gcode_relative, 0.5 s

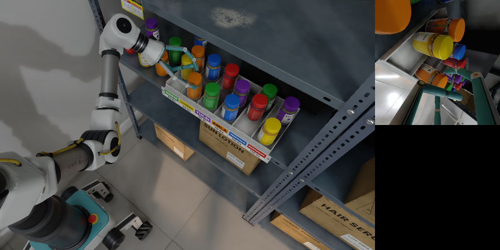R 681 -132 883, 44 -63 -64, 15 -65 74, 83, tips 0 54 154, 25 15 200, -53 31 200. Base. Camera 182 -520 1573, 40 33 -85, 63 -77 0

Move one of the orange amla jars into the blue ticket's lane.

G91 G1 X-0.1 Y-0.8 Z-0.7 A0.0 B0.0 C0.0 S71.9
M100 (index) -5.8 -3.3 0.6
M100 (middle) 11.0 -6.2 -0.2
